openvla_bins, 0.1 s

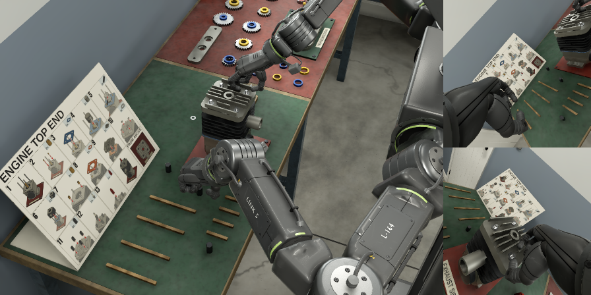R 60 -143 1416, -13 68 72, -99 -5 -13, 14, tips 15 21 91, 14 59 92, 5 36 58, -8 35 52, -18 34 46. L -40 88 1128, 0 68 73, 79 45 -42, 11, tips 14 -23 91, 14 -56 92, 5 -36 62, -8 -34 55, -18 -33 50. Base. Camera 1954, 1 -68 -73

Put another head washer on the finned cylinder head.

128 116 130 128 128 127 52 128 128 128 128 126 128 128 128 128 128 128 128 128 128 128 128 128 128 128 128 128 33 128 128 128 128 128 128 128 128 128 128 128 128 128 128 128 128 128 128
